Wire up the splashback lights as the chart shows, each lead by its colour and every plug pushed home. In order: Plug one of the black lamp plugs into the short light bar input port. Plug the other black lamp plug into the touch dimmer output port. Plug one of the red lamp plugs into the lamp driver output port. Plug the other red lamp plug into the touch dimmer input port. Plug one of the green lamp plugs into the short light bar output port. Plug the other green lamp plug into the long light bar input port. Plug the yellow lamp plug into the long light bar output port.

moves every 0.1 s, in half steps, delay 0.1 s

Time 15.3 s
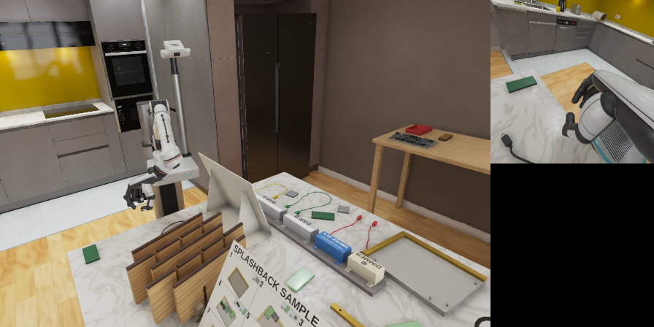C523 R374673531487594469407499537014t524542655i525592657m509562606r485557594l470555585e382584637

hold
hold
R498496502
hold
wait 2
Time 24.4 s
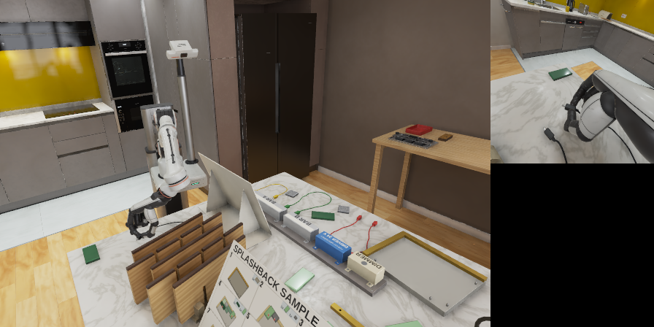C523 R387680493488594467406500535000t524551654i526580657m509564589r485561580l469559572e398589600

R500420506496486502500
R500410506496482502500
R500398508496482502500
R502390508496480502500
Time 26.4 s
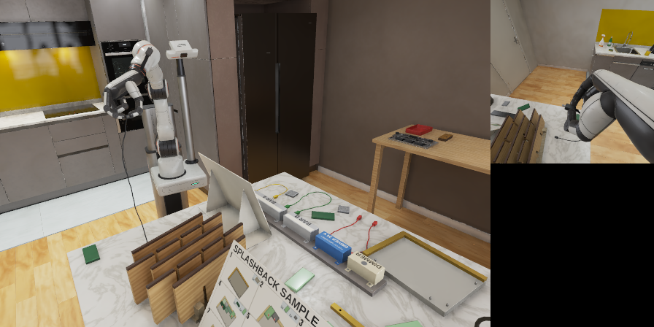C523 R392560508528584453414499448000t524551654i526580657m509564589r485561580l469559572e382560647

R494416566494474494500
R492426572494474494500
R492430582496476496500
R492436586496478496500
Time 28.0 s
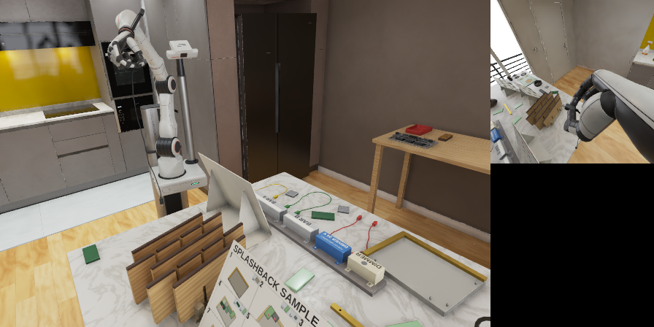C523 R388525568555576466448499415000t524551654i526580657m509564589r485561580l468559572e382560683

R500502498
hold
hold
hold
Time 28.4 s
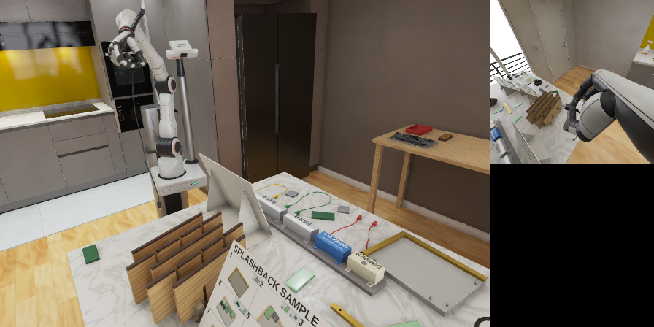C523 R388525568555577466448500415000t524551654i526580657m509564589r485561580l468559572e382560683

R498500498
hold
hold
R500500500
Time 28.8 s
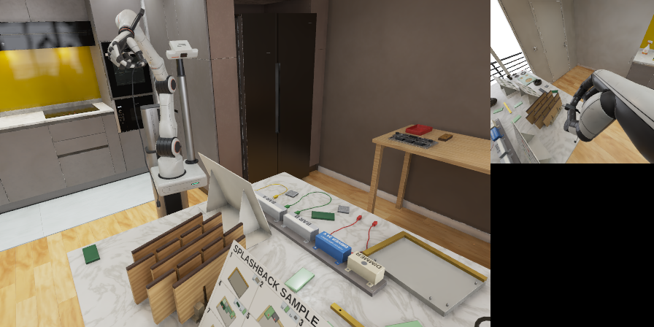C523 R388525568555577466448500415000t524551654i526580657m509564589r485561580l468559572e382560683

hold
hold
hold
hold
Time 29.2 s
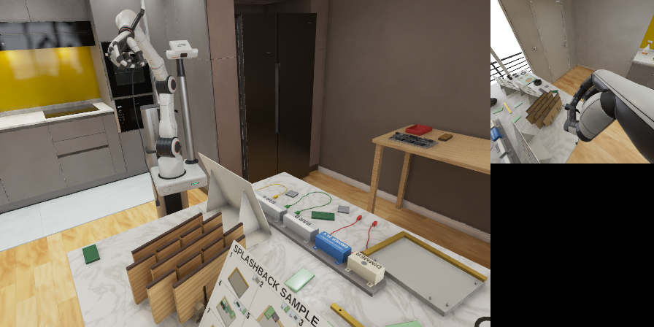C523 R388525568555577466448500415000t524551654i526580657m509564589r485561580l468559572e382560683

hold
hold
hold
hold
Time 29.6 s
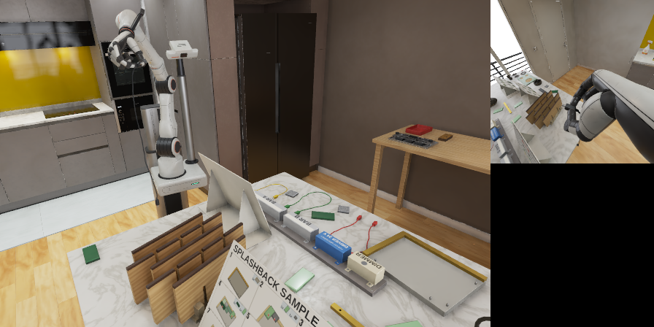C523 R388525568555577466448500415000t524551654i526580657m509564589r485561580l468559572e382560683

hold
hold
hold
hold
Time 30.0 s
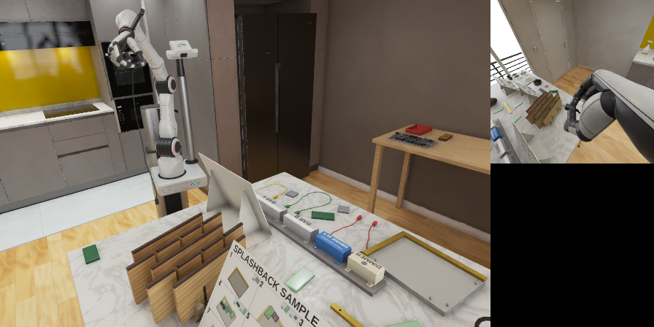C523 R388525568555577466448500415000t524551654i526580657m509564589r485561580l468559572e382560683

hold
hold
hold
hold
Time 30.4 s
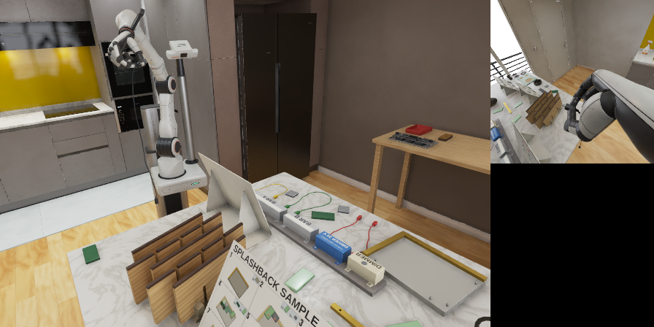C523 R388525568555577466448500415000t524551654i526580657m509564589r485561580l468559572e382560683

hold
hold
Rt505521489r500501499
hold
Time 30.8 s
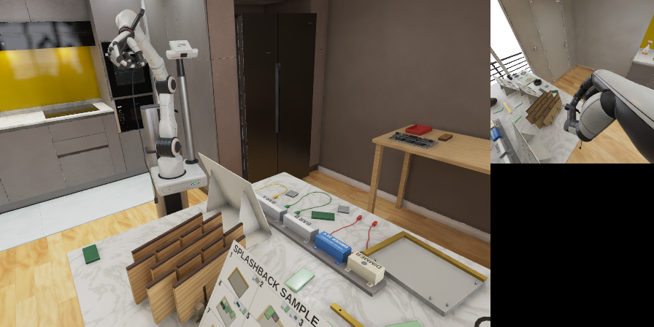C523 R388525568555577466448500415000t524551654i526580657m509564589r485561580l468559572e382560683

hold
hold
hold
hold
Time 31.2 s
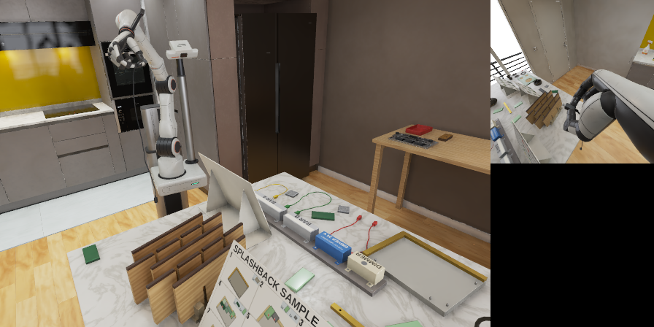C523 R388525568555577466448500415000t525550654i526580656m509564589r486561579l469559572e382560683

hold
hold
hold
hold
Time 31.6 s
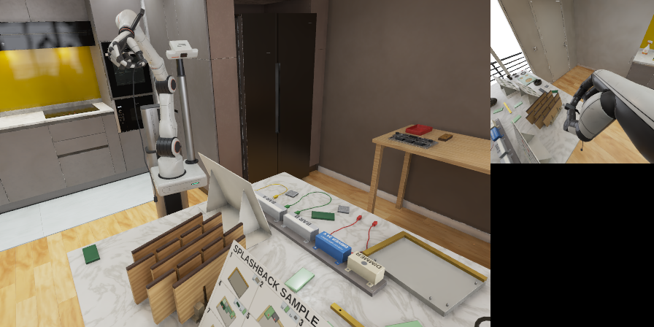C523 R388525568555577466448500415000t525550654i526580656m509564589r486561579l469559572e382560683

hold
hold
hold
hold
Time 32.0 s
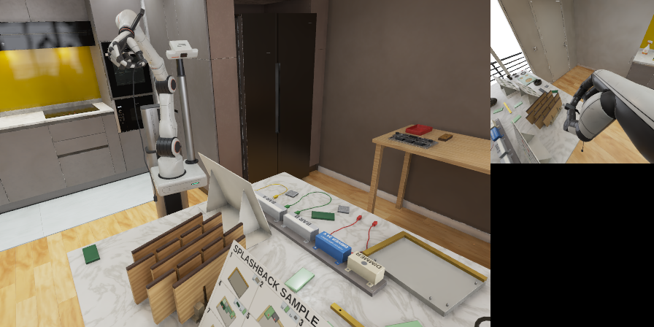C523 R388525568555577466448500415000t525550654i526580656m509564589r486561579l469559572e382560683

hold
hold
hold
hold
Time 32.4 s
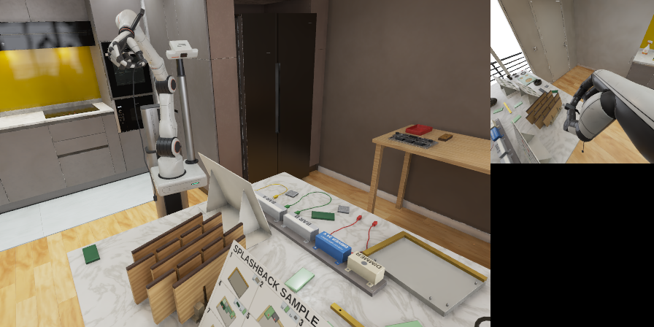C523 R388525568555577466448500415000t525550654i526580656m509564589r486561579l469559572e382560683

hold
hold
hold
hold
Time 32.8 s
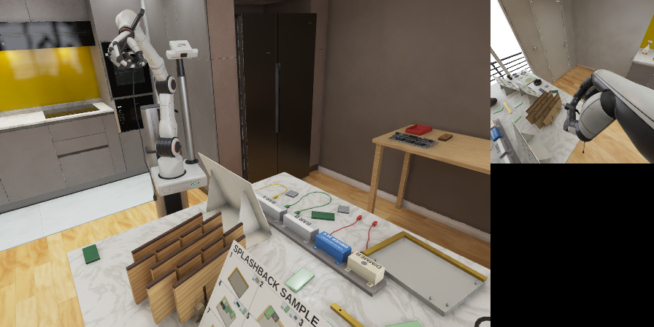C523 R388525568555577466448500415000t525550654i526580656m509564589r486561579l469559572e382560683

hold
hold
hold
B499504499
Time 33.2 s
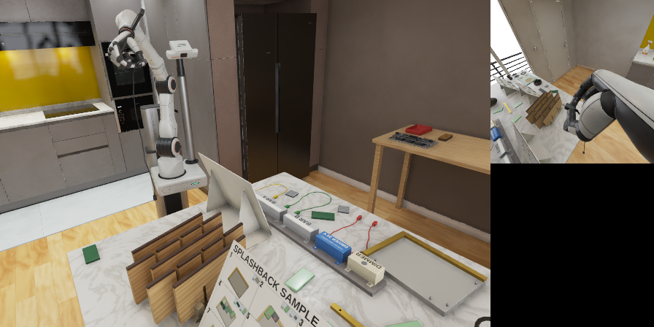C523 R388525568555577466448500415000t525550654i526580656m509564589r486561579l469559572e382560683

B497510497
B496516495
B494522493
B492529490
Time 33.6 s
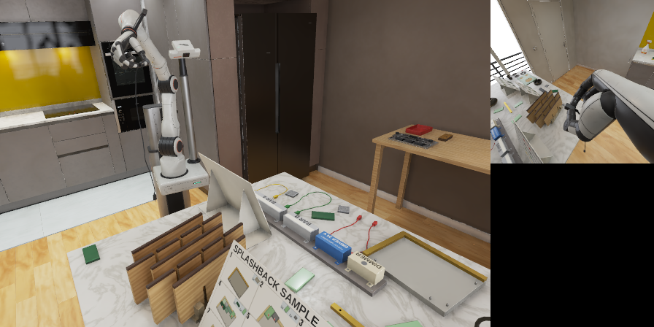C523 R391525571554577466447500415000t525550654i526580656m509564589r486561579l469559572e385560685

B491535488
B490540487
B488545486
B487550484
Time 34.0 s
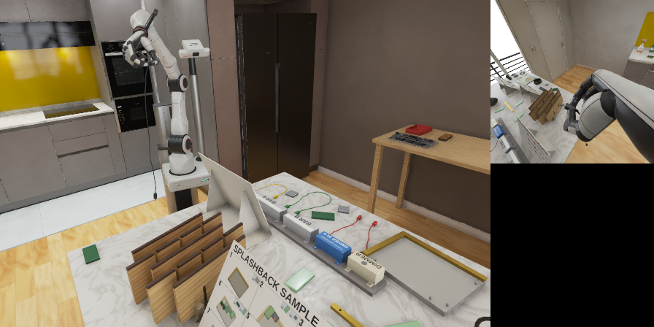C523 R400525580553577464444500417000t525550654i526580656m509564589r486561579l469559572e397560694

B486555482
B485559481
B485562480
B484565478
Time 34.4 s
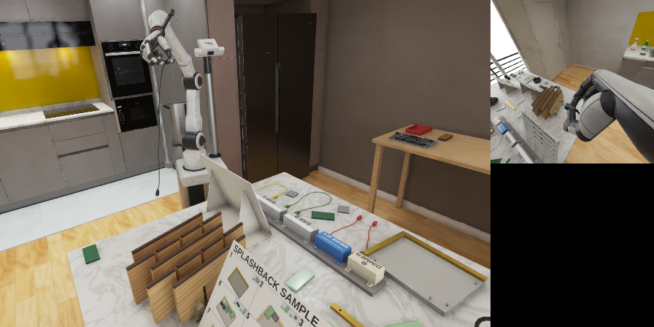C523 R414525595551577461439500420000t525550654i526580656m509564589r486561579l469559572e417560708

B483568477
B483569477
B483570477
B482571477
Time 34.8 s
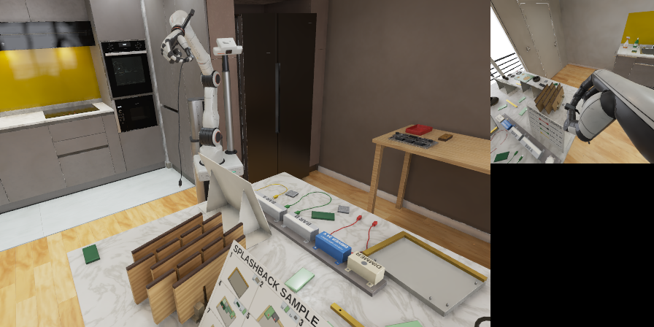C523 R430525609549577458435500424000t525550654i526580656m509564589r486561579l468559572e443560723

B482571477
B482571477
B483569478
B483568478
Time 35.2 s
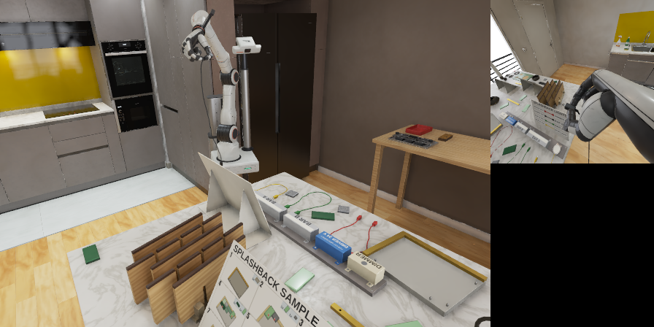C523 R450525624545577455430500429000t525550654i526580656m509564589r486561579l469559572e470560737

B484565478
B484562480
B485559481
B486555482
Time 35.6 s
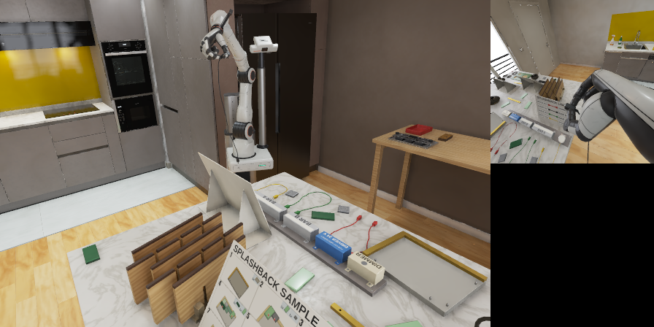C523 R472525639542577452425500434000t525550654i526580656m509564589r486561579l469559572e497560749

B487550483
B488544485
B490539488
B492534489
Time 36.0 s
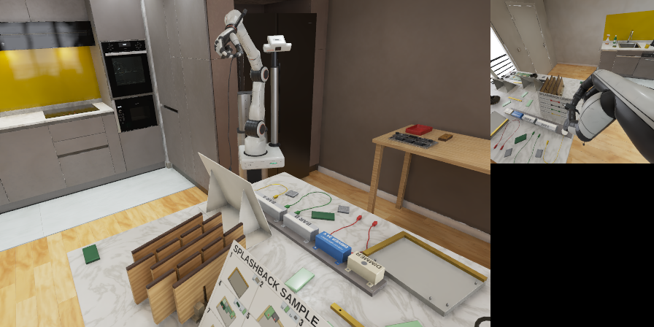C523 R487525648539577449421500438000t525550654i526580656m509564589r486561579l469559572e518560757

B493528490
B494521493
B496516495
B498510497
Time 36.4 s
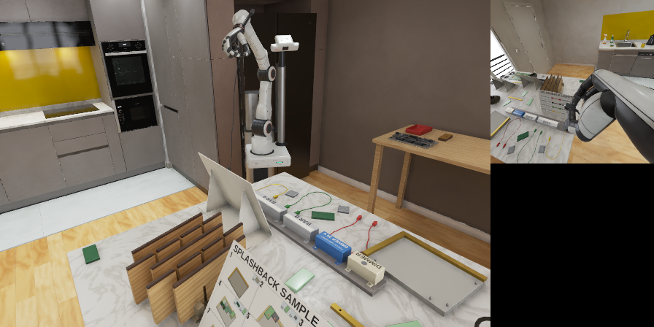C523 R495525652538577448420500440000t525550654i526580656m509564589r486561579l469559572e531560761

B499505498
B499509496
B499521491
B500536486
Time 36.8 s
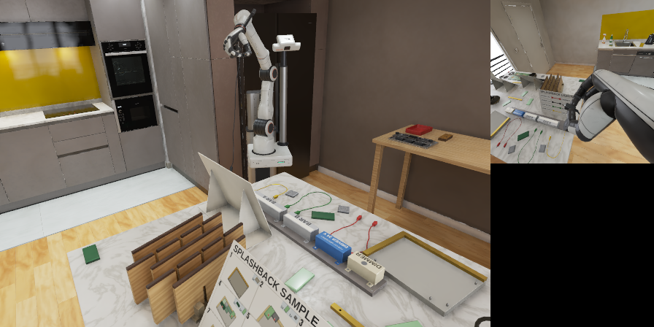C523 R496525653538577448419500441000t525550654i526580656m509564589r486561579l468559572e534560761

B500548481
Rt502522489 B500556477
B500560475
B500561475
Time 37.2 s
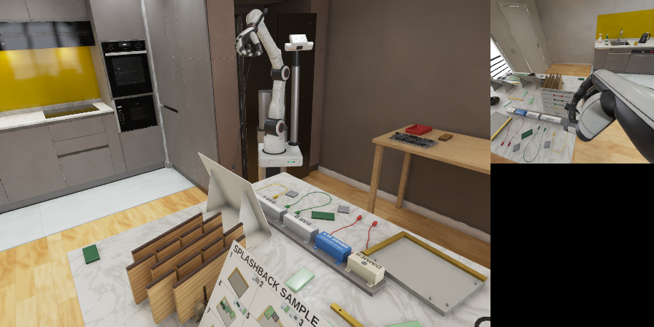C523 R512525655535577446416500446000t525551654i526580656m509564589r486561579l468559572e554560761

B500559475
B500554477
B499544481
B499533486
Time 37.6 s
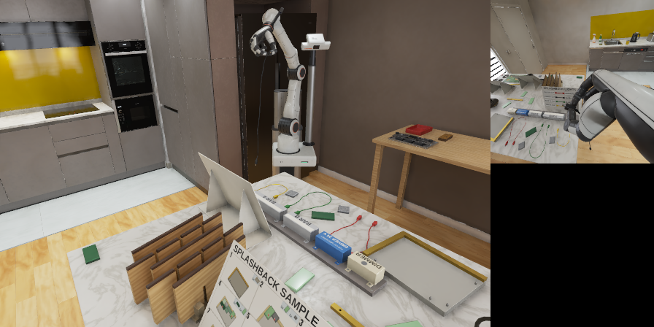C523 R530525657530577443412500452000t525551654i526580657m509564589r486561579l469559572e579560760

B500518492
B501508496
B503510495
B508522491
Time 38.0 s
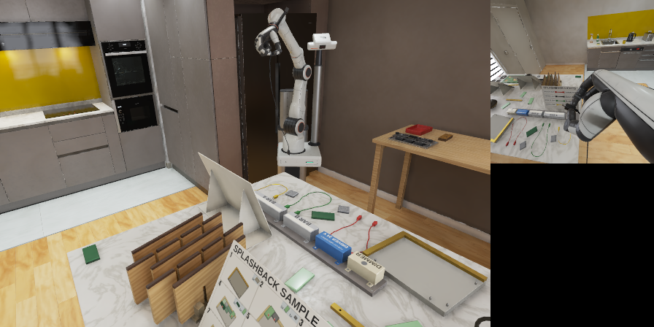C523 R534525657529577443411500454000t525551654i526580657m509564589r486561579l469559572e589560759

B512535485
B516546480
B519553476
B521557474
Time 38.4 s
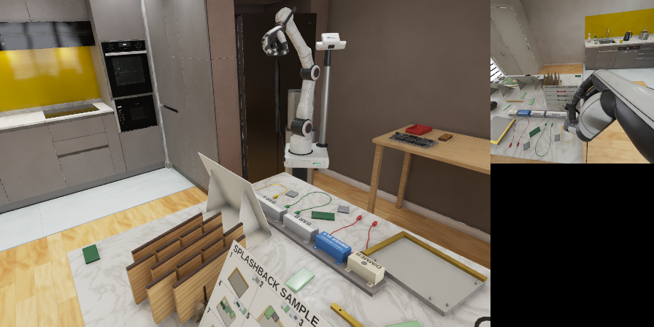C523 R542525653527577442409500458000t525551654i526580657m509564589r486561579l468559572e601560752

B521558473
B520555475
B518549478
B514540481
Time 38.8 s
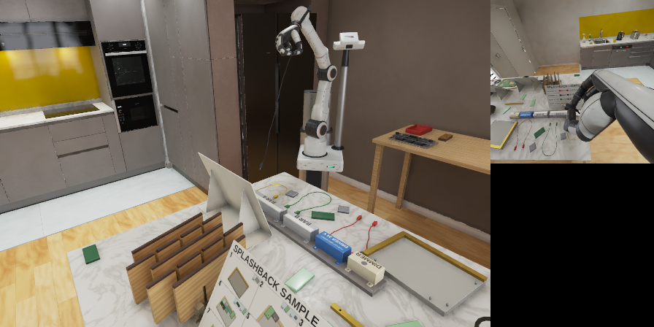C523 R560525643522577440406500466000t524551654i526580657m509564589r486561579l469559572e624560738

B510530486
B506517492
B503507497
B503505498
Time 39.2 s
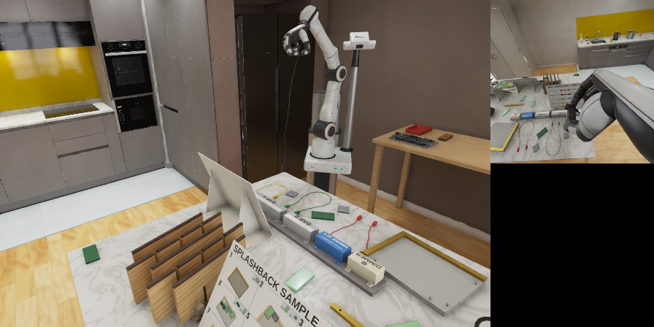C523 R566525638519577439405500469000t524551654i526580657m509564589r486561579l469559572e636560730

B506509497
B510516494
B514523492
B517528490
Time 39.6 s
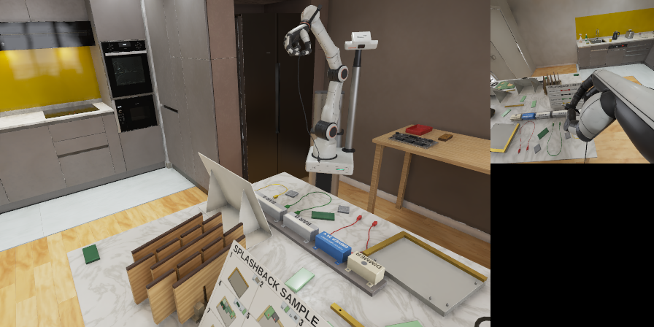C523 R568525635519577438404500470000t525551654i526580657m509564589r486561579l469559572e639560726

B521533488
B524537486
B527542484
B530547482
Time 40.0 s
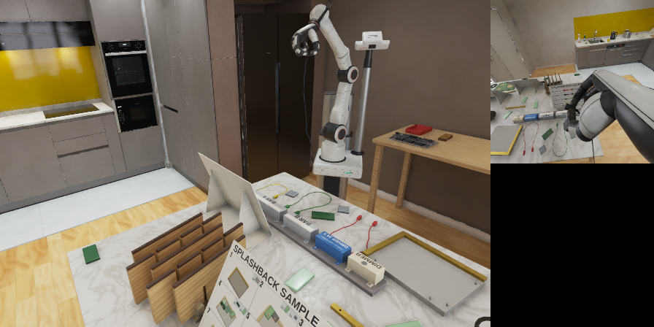C523 R576525624517577438403500474000t524551654i526580657m509564589r486561579l468559572e649560714

B532550481
B534553480
B535555479
B538559478
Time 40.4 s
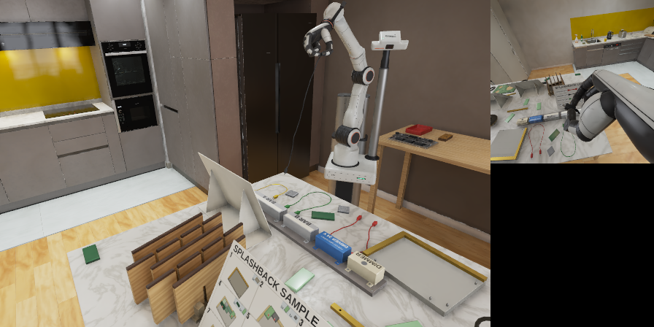C523 R587525608513577437402500480000t524551654i526580657m509564589r486561579l468559572e665560693

B538559478
B540561477
B540561477
B539561477
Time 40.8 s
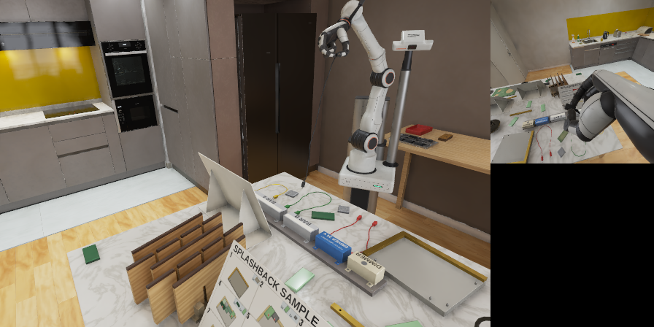C523 R599525586508577436401500487000t524551654i526580657m509564589r486561579l468559572e682560667

B538560477
B538559477
B537557478
B536556479
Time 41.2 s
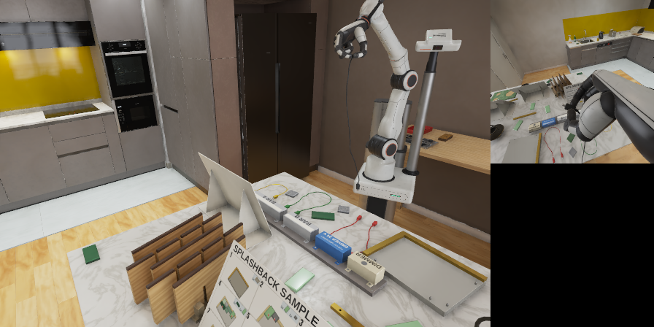C523 R609525565504577436400500494000t524551654i526580657m509564589r486561579l469559572e697560640

B534553480
B532549481
B529545483
B526541485
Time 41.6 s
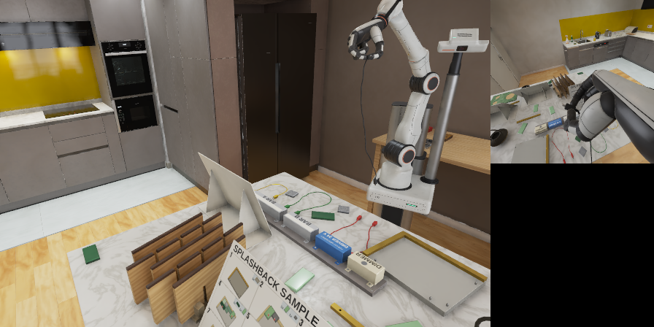C523 R616525546500577436400500500000t524551654i526580657m509564589r486561579l468559572e709560615

B523537486
B520532488
B517527490
B513521492
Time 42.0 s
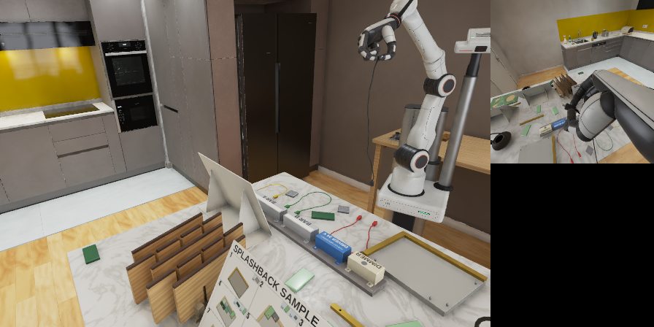C523 R621525533498577436400500504000t524551654i526580657m509564589r486561579l468559572e717560597

B509515494
B506510496
hold
hold
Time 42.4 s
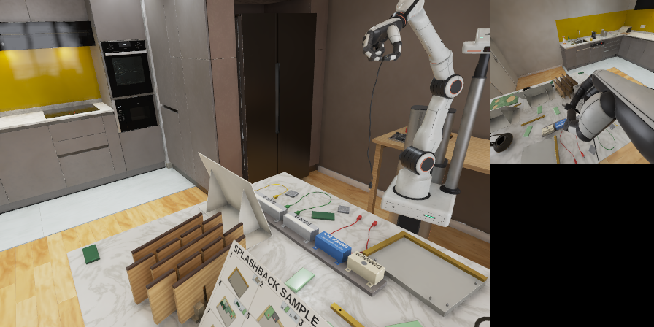C523 R622525528497577436400500505000t524551654i526580657m509564589r486561579l469559572e720560588

hold
hold
hold
hold
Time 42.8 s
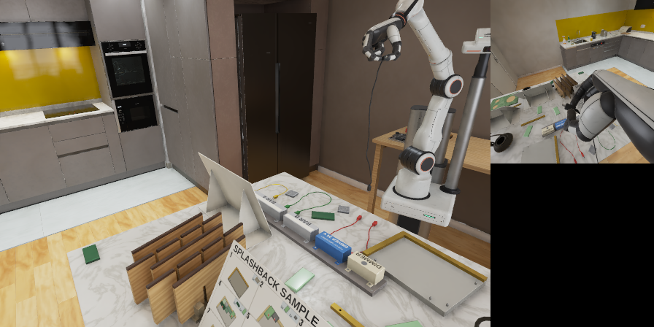C523 R622525528497577436400500505000t524551654i526580657m509564589r486561579l469559572e720560588

hold
hold
hold
hold
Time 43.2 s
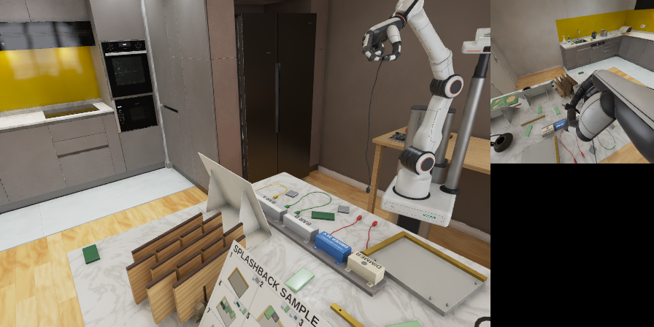C523 R622525528497577436400500505000t524551654i526580657m509564589r486561579l468559572e720560588

hold
hold
hold
hold
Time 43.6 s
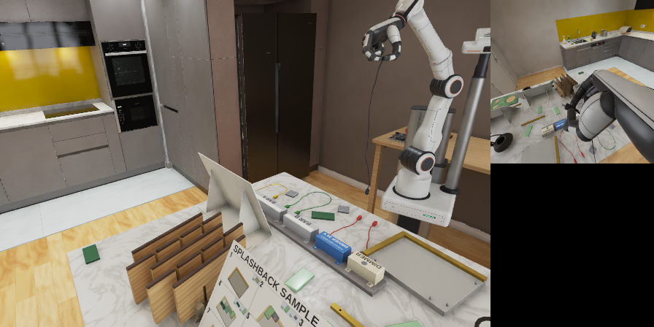C523 R622525528497577436400500505000t524551654i526580657m509564589r486561579l469559572e720560588

hold
hold
hold
hold
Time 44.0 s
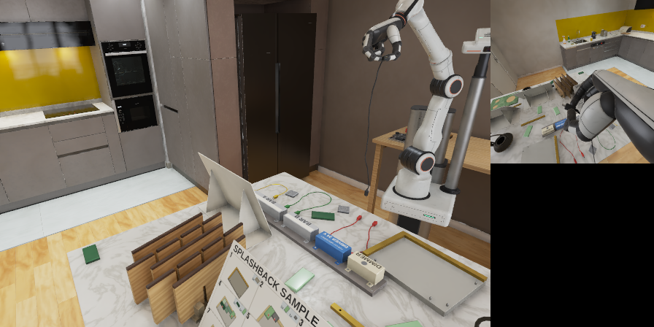C523 R622525528497577436400500505000t524551654i526580657m509564589r486561579l468559572e720560588

hold
hold
hold
hold
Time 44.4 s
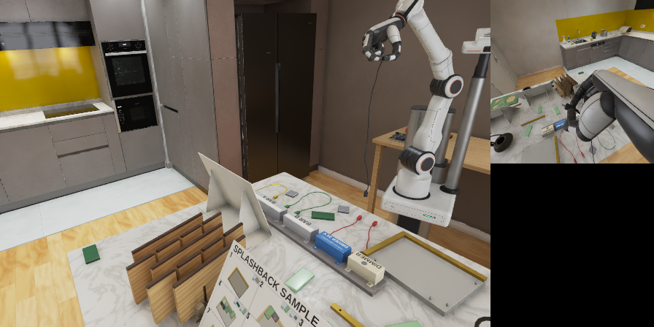C523 R622525528497577436400500505000t524551654i526580657m509564589r486561579l468559572e720560588

hold
hold
hold
hold
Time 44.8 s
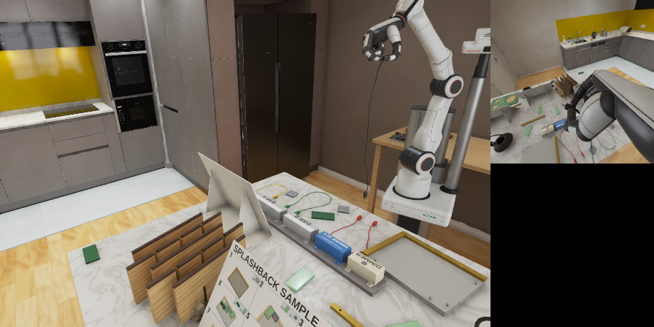C523 R622525528497577436400500505000t524551654i526580657m509564589r486561579l468559572e720560588

hold
hold
hold
hold
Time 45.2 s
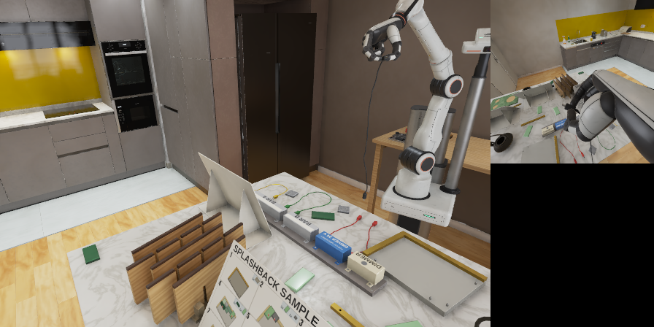C523 R622525528497577436400500505000t524551654i526580657m509564589r486561579l468559572e720560588

hold
hold
hold
hold
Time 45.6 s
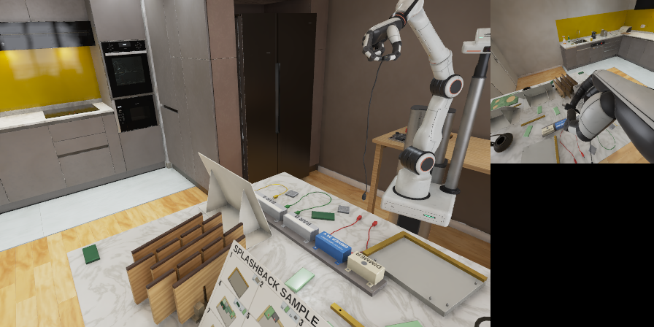C523 R622525528497577436400500505000t524551654i526580657m509564589r486561579l469559572e720560588

hold
hold
hold
hold
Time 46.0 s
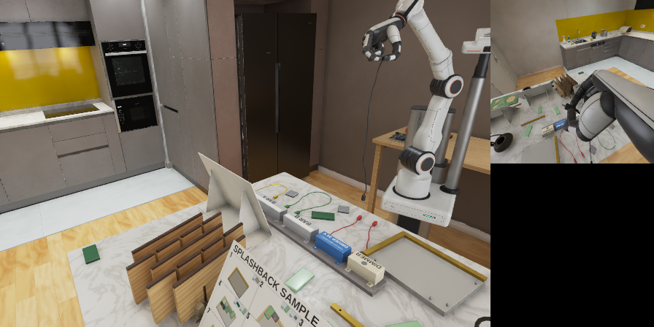C523 R622525528497577436400500505000t524551654i526580657m509564589r486561579l468559572e720560588

hold
hold
hold
hold
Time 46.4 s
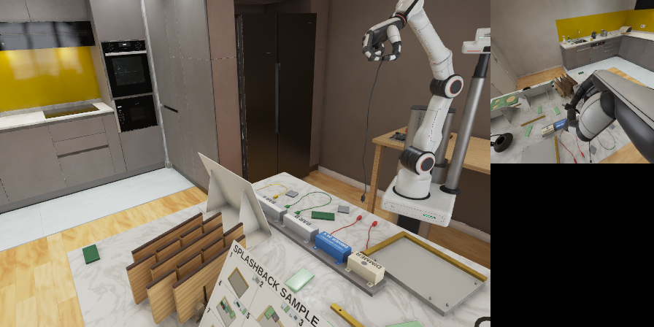C523 R622525528497577436400500505000t524551654i526580657m509564589r486561579l468559572e720560588

hold
hold
hold
hold
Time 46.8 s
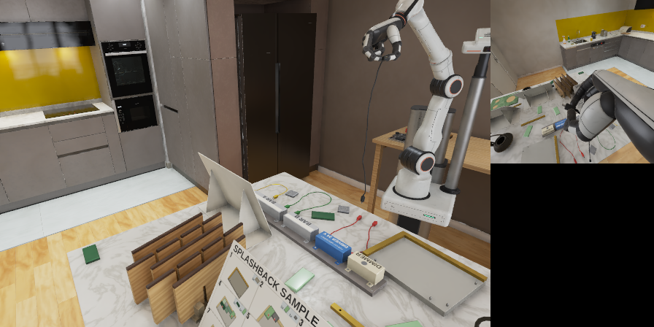C523 R622525528497577436400500505000t524551654i526580657m509564589r486561579l469559572e720560588

hold
hold
hold
hold
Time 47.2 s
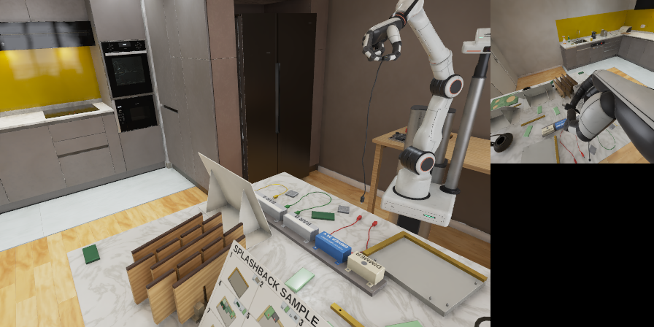C523 R622525528497577436400500505000t524551654i526580657m509564589r486561579l468559572e720560588

hold
hold
hold
hold
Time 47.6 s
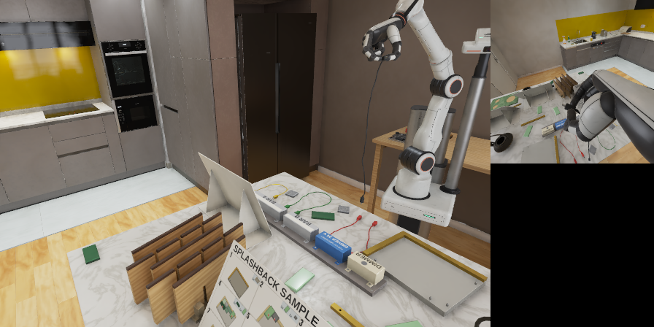C523 R622525528497577436400500505000t524551654i526580657m509564589r486561579l468559572e720560588

hold
hold
hold
hold
